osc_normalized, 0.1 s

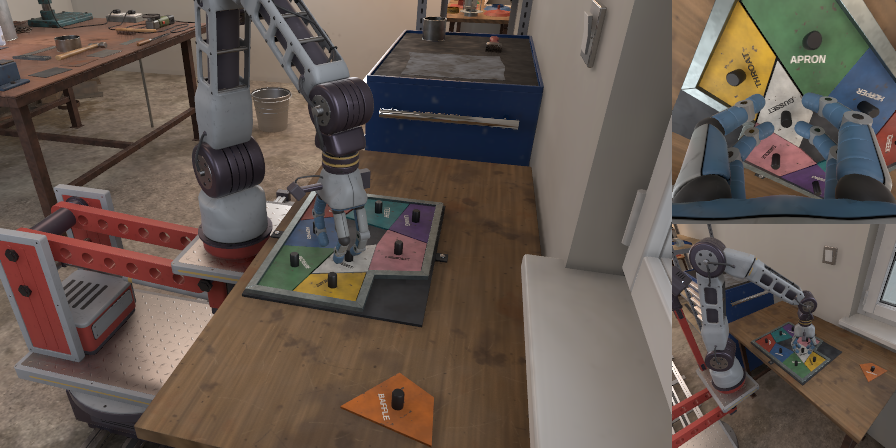R 637 -229 849, 0 1 -100, -65 76 1, 40, tips 18 -28 147, 18 28 147, -18 20 146, -18 -20 146. Base. Camera 838 -994 1352, -23 83 -50, 97 26 0

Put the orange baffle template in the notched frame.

[0.044, -0.096, 0.030, -0.001, -0.001, -0.025, 0.35, 0.000, 0.000, 0.000, 0.000, 0.000, 0.000, 0.000, 0.000, 0.000, 0.000, 0.000, 0.000, 0.000, 0.000, 0.000]
